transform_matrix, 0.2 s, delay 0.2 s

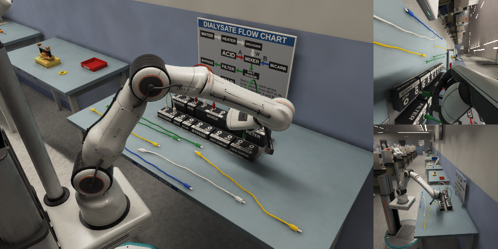R 656 -40 124, 61 41 -67, -59 81 -4, 0, tips 26 56 154, 27 73 156, 9 64 89, -14 61 79, -31 60 72. Base. Camera -60 -737 836, 44 69 -57, 82 -57 -5
matrix: -0.528 -0.588 0.612 0.656 -0.420 0.808 0.414 -0.040 -0.738 -0.038 -0.674 0.124; gripper: 0.000; thumb: 0.026 0.056 0.154; index: 0.027 0.073 0.156; middle: 0.009 0.064 0.089; ring: -0.014 0.061 0.079; little: -0.031 0.060 0.072
base: 0.000 0.000 0.000

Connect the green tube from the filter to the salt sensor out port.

matrix: -0.462 -0.498 0.734 0.657 -0.210 0.865 0.455 0.036 -0.862 0.056 -0.504 0.117; thumb: 0.027 0.074 0.145; index: 0.030 0.056 0.145; ring: -0.014 0.060 0.080; little: -0.030 0.059 0.073
